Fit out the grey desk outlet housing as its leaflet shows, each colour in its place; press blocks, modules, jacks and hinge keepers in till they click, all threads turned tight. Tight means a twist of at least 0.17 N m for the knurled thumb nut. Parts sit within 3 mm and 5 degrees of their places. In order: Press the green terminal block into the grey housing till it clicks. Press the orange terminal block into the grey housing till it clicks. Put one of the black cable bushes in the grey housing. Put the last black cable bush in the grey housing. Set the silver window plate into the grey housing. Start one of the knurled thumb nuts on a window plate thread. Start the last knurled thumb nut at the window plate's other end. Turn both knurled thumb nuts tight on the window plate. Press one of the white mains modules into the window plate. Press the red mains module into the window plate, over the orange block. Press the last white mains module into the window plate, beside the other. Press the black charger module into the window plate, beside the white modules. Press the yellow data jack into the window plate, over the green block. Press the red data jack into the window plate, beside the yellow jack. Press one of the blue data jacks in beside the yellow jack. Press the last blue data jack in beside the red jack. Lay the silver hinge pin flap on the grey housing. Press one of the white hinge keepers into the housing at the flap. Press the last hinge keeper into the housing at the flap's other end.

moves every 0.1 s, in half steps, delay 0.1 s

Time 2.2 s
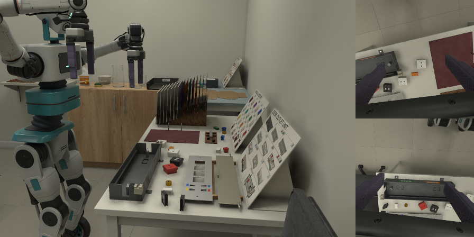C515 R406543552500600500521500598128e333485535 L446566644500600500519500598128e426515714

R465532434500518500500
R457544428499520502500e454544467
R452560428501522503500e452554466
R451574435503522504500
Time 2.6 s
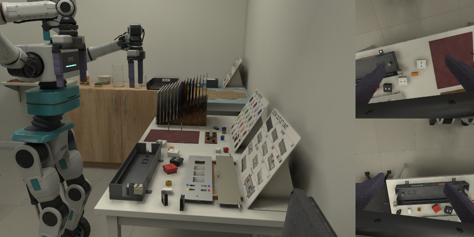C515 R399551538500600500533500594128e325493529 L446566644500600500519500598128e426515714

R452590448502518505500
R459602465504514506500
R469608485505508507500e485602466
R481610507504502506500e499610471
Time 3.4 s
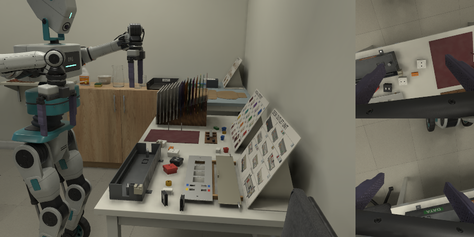C515 R388593532494600506544497590128e318535515 L446566644500600500519500598128e425515714

R540558570497480496500e559570502
R541544571496478494500e559560506
R535532566496480494500e549548508
R531522555496484494500e545532508
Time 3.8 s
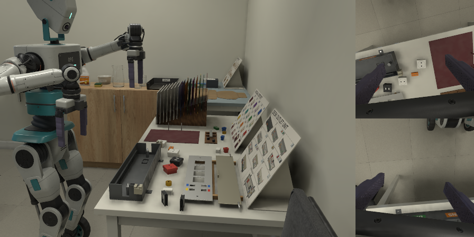C515 R396608549496600503528498596128e333554516 L446566644500600500519500598128e425515714

R526514543496486494500e537518507
R518510531498490495500
R509504518500494496500
R503502508
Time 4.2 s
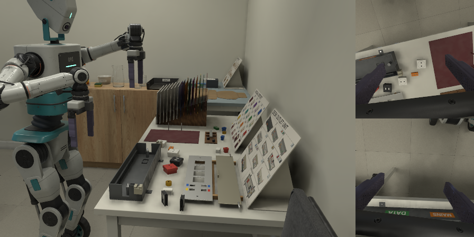C515 R401611557499600500520500598128e339557517 L446566644500600500519500598128e425515714

hold
R500500500500500500500
hold
B501500499
B505500493
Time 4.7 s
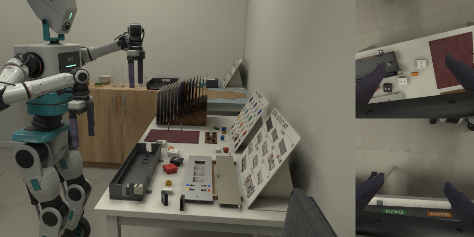C515 R401611558500600500519500598128e340558517 L446566644500600500519500598128e426515714

B513500482
B522499469
R502502496 L502502496 B531499456
L502502496 B538498445
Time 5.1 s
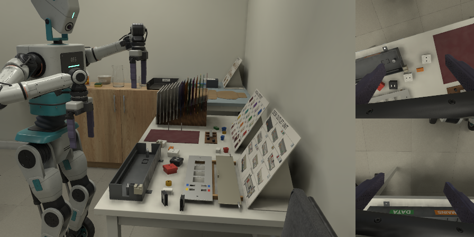C515 R401611551500600500525500597128e338558516 L452566634500600500525500597128e434515708

B544498437
B548497432
R498500499 L499500497 B550497428
L499500497 B551496426
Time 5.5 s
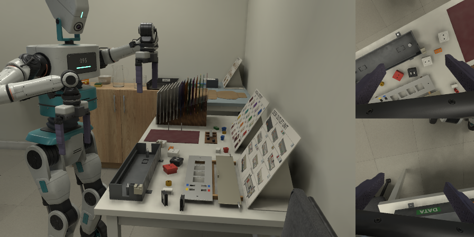C515 R399611533500600500544500590128e330557511 L465566604500600500544500590128e460515682

B551496426
B549497430
B545497436
B539498444
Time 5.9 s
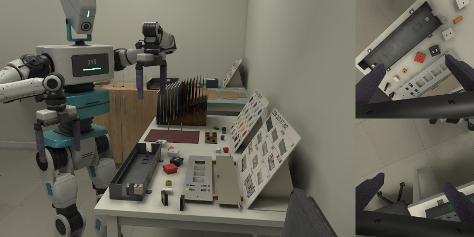C515 R391611512500600500564500576128e317557507 L472566565500600500564500576128e489515636

R500500500 B532498453
B524499465
L501498503 B515500478
R501498503 B506500490
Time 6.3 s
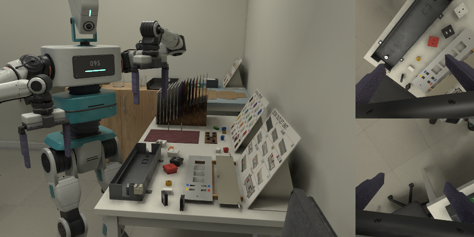C515 R385611503500600500573500569128e311557507 L472566546500600501573500569128e497515615

L500498504
hold
hold
hold
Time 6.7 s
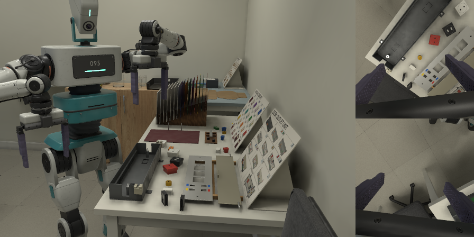C515 R385611503500600500573500568128e311558507 L472566546500600500573500568128e497515615

hold
R500500500
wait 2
L516510532502502501460
L533522565504504502460
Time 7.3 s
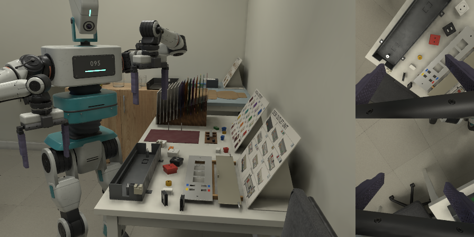C515 R385611503500600500573500568128e311558507 L473567549500600501573500568128e498516617

L546528584504506502460
L548530590505506503500
L547530591507506503500e535518585
L547530591508506502460
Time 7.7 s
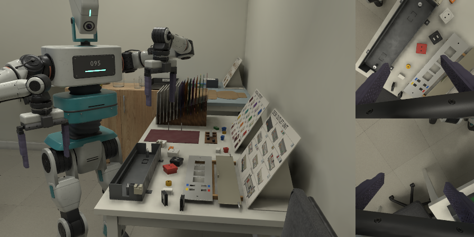C515 R385611503500600500573500568128e311558507 L482572565499600503576499565098e506520631

L547530591506506501460
L546530593505506503463
L547530591507506503500
L547530591507504503500
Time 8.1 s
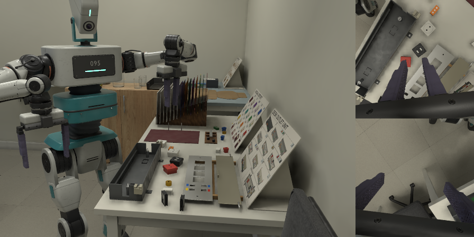C515 R385611503500600500573500568128e311558507 L492579586497600506579498561032e511525651

L547530591506504501500
L547530591506506501500
L547530591507506503500
L547530591505506503500
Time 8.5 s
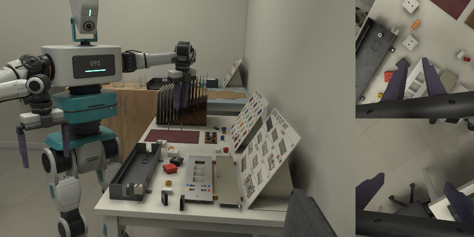C515 R385611503500600500573500568128e311558507 L503586606496599511581497558032e511531670

L549530592506506501500
L549530592506506501500
L547530591505506503500
L547528591505506503500
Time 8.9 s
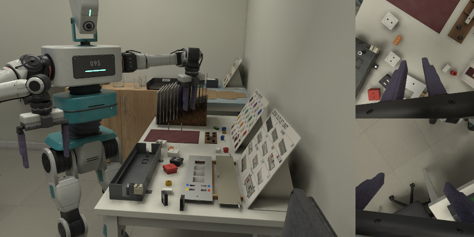C515 R385611503500600500573500568128e311558507 L515594629494599515584497553032e503536692

L548528590505506503500
L548530590505506503500
L547530591506506501500
L547530591506506501500
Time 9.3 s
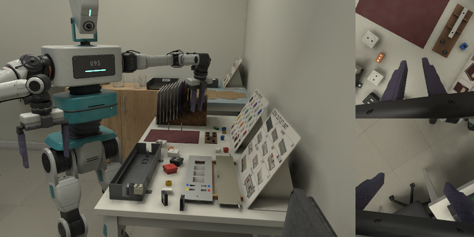C515 R385611503500600500573500568128e311558507 L524599647492598518587498550032e498538701

L548530590505506503500
L549530592505506503500
L547530591506506501500
L547530591504506500500
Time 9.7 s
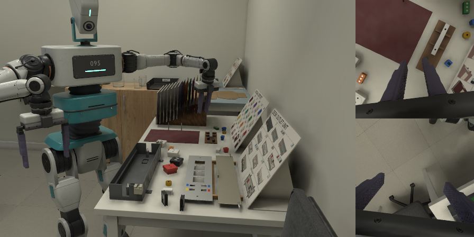C515 R385611503500600500573500568128e311558507 L534606667491597522589498546032e492538708

Re500500500 L548530590504506502500e488508512
L550528590505504503500
L550528590506506501500
L547530591505506503500
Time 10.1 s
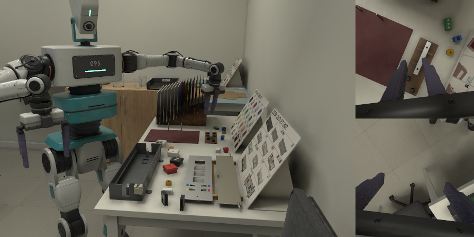C515 R385611503500600500573500568128e311558507 L545613687489596526590499543032e490539711

L548530590505506503500
L549532588504506500500
L548536585504506500500
L545544582505506503500
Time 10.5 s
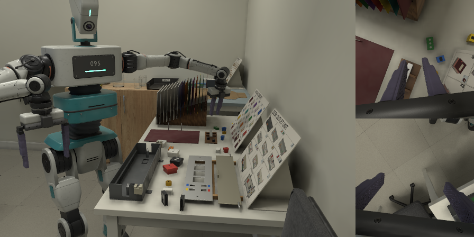C515 R385611503500600500573500568128e311558507 L555620708488595529592500539032e492539708

L538560565504506502500
L529572545503504499500
L517566524
L506552505
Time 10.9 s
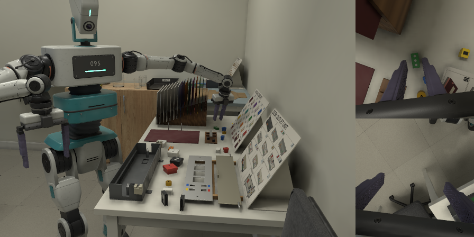C515 R385611503500600500573500568128e311558507 L562633721487594532593501536032e499543699

L504530497
hold
hold
hold
L493514501
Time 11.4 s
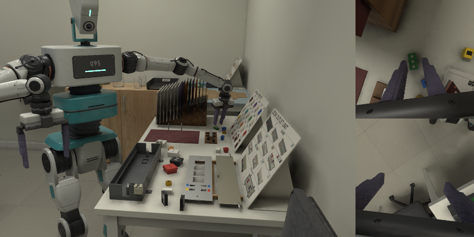C515 R385611503500600500573500568128e311558507 L562638721488594532593500536032e501546695

L487528505500498500500
L490528506
L497522507
L498514504
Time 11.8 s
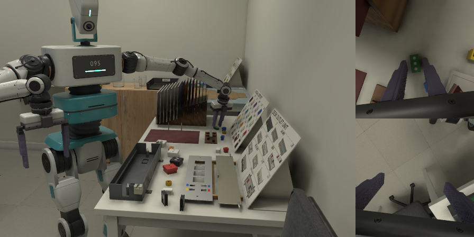C515 R385611503500600500573500568128e311558507 L561643722487594532593500536032e501547695

L499506502
hold
hold
L500500500500500500468
hold
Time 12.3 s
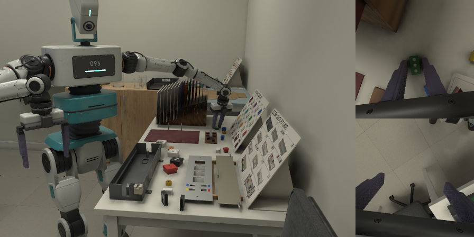C515 R385611503500600500573500568128e311558507 L560645723487594532593500536032e502548694

hold
hold
hold
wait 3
L500462500
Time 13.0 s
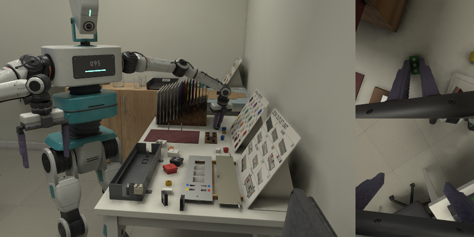C515 R385611503500600500573500568128e311558507 L560645723487594532593500536019e502548694

L499424497
L491408487497506501500
L483410470496516505500
L469434445491528509500
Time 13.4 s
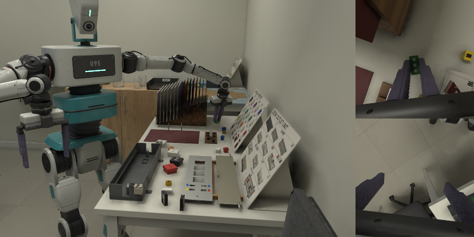C515 R385611503500600500573500568128e311558507 L560631721488594531594500534019e497542702

L456462421488540512500
Re500498500 L449482407485546513500e469498532
L446494401484548515500e478502523
L446502401482550514500e484502515
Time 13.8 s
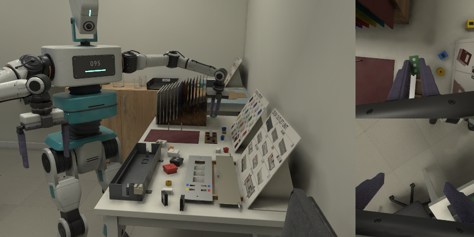C515 R385611503500600500573500568128e311557507 L552621706490596527599508507019e489539711

L445504403483550512500
L446502401484550510500
L446500401484550510500
L446502401485550508500
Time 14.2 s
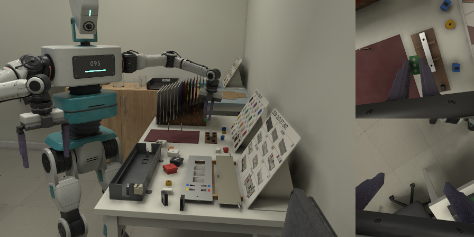C515 R385611503500600500573500568128e311557507 L540621684492598519594514469019e486539714

L446502401484550506500
L447500402484550506500
L447500402484550506500
L446502403485550504500
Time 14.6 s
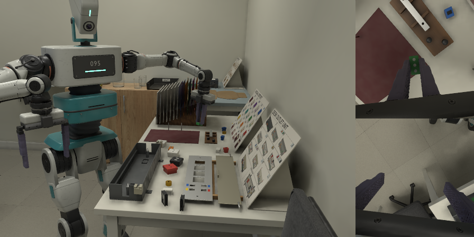C515 R385611503500600500573500568128e311557507 L528621662493599511574512434019e488539713

L446502403486550502500
L448500404486550502500
L449500402487552500500
L449500402487552500500
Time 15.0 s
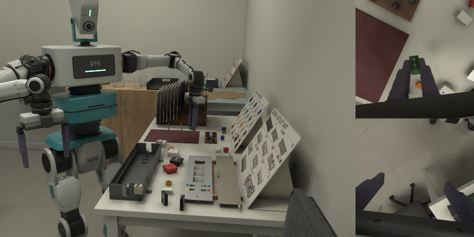C515 R385611503500600500573500568128e311557507 L517622641494600503543505410019e493539707

L448500404486550498500e538502454
L448500404486550498500e537498447
L448498404487550496500e538498439
L446500403487550494500
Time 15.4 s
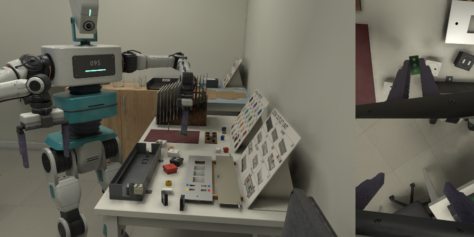C515 R385611503500600500573500568128e311557507 L506622620496600496505496400019e501540696

L447500402487550494500
L449498402487550494500
L448498404486550491500
L448500404486550491500e520500412
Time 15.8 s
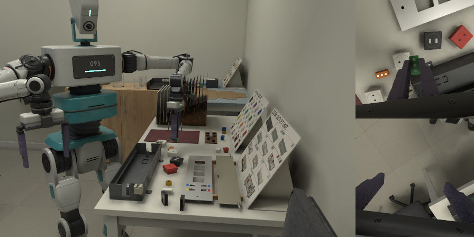C515 R385611503500600500573500568128e311557507 L494622598497599488467488406019e509541679

L448500404487550489500
L451498403488548488500
L449498402488548488500
L448498404488548488500
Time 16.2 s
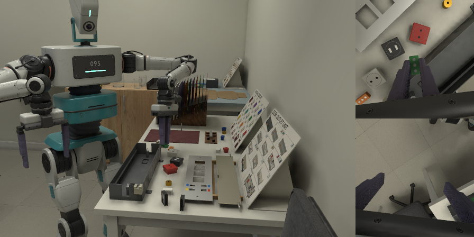C515 R385611503500600500573500568128e311558507 L483621577500598480433485427019e512541658

L448500404489550486500
L448498404489550486500e482496407
L448498404488548483500
L449498402488548483500
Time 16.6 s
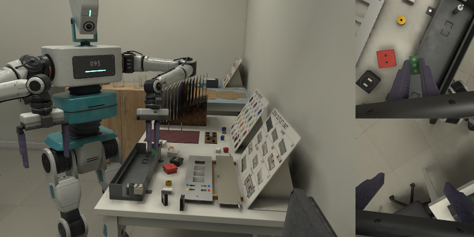C515 R385611503500600500573500568128e311557507 L470621553501596472408490463019e508542631

L448502404489548481500
L450512405489546481500
L453526413491542482500
L467552435493530488500
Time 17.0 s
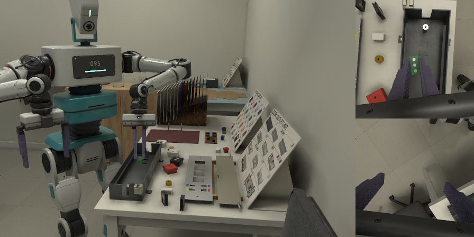C515 R385611503500600500573500568128e311557507 L460622534503594465400501494019e502543616

L481572462495518493500
L493570483495510496500
L499554497
L504530502
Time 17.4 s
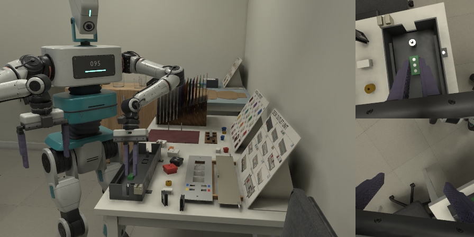C515 R385611503500600500573500568128e311557507 L454637524503592461401509512019e494552608

hold
hold
hold
L501508503502498501500
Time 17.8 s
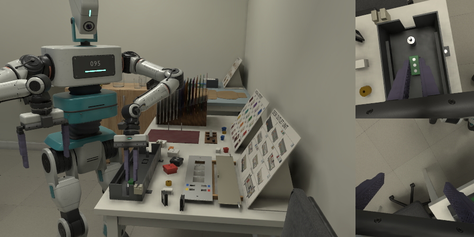C515 R385611503500600500573500568128e311557507 L454639524503592461401508511019e494553608

L503518504
L501518503
L499512502
L499506506
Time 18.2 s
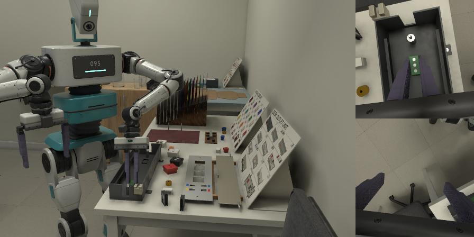C515 R385611503500600500573500568128e311557507 L455643525503592462401508511019e494555608

L499502511
L495502506
L488504506502500501500
L491506505505500507500
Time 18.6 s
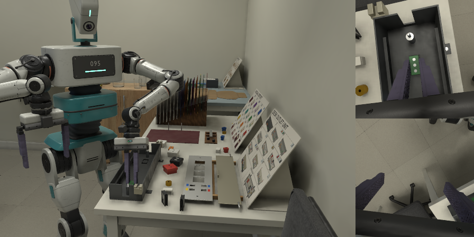C515 R385611503500600500573500568128e311557507 L454643525504592461401508510019e494555608

L496508503509500513500
L499508502509500513500
L500506500505500507500
hold
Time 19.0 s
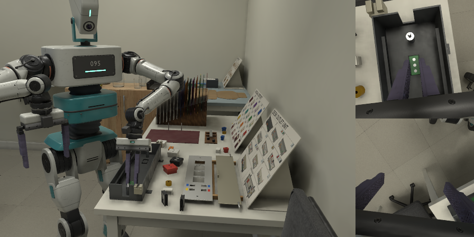C515 R385611503500600500573500568128e311557507 L454643525497594465401501510019e494555609

L500504500502500501500
Le499494497
hold
hold
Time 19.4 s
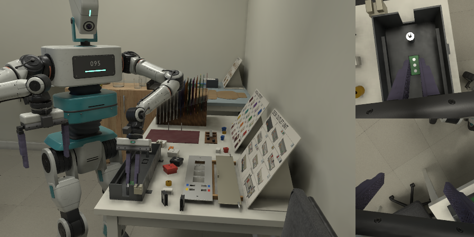C515 R385611503500600500573500568128e311557507 L454643525496594466401500511019e494555608

L500516500
L500528500
L499528502
L499528502
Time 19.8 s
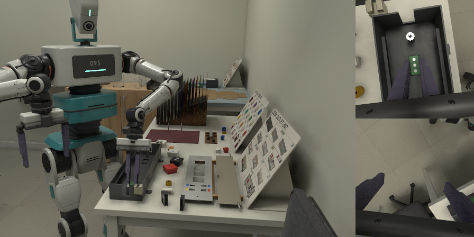C515 R385610503500600500573500568128e311557507 L455644525496594465401500510019e494555608

hold
hold
L500510500
L500498500
L497494501
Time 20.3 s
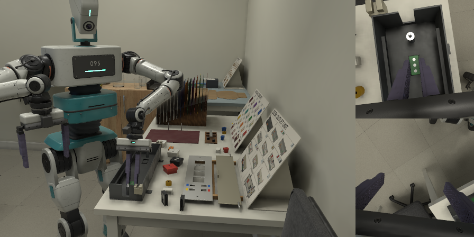C515 R385611503500600500573500568128e311557507 L455644525496594466401500510019e494555608

hold
L498494499
hold
L498494499500500500511
hold
